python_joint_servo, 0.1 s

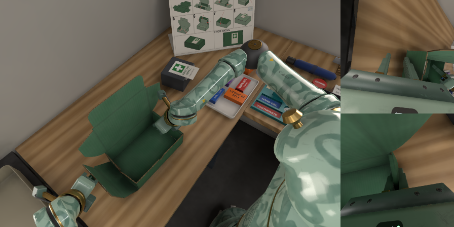R joints 106 31 -105 112 -152 91 66, 567 -115 31, 53 -4 -85, -8 -100 0, 9. L joints 71 53 -55 105 -125 76 26, 594 202 64, 42 -47 -78, -6 -87 49, 35. Torso joints 228. Base. Camera 261 198 724, 36 -44 -82, -80 -60 -2
right.servo_j([1.856, 0.542, -1.827, 1.949, -2.650, 1.587, 1.148])
right.gripper.move(0.009)
left.servo_j([1.238, 0.922, -0.951, 1.834, -2.183, 1.325, 0.452])
left.gripper.move(0.035)
torso.move(0.228)
base.move(0.000, 0.000, 0.000)

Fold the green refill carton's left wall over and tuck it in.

right.servo_j([1.847, 0.542, -1.841, 1.959, -2.694, 1.579, 1.172])
right.gripper.move(0.000)
left.servo_j([1.277, 0.862, -0.967, 1.913, -2.312, 1.352, 0.605])
left.gripper.move(0.036)
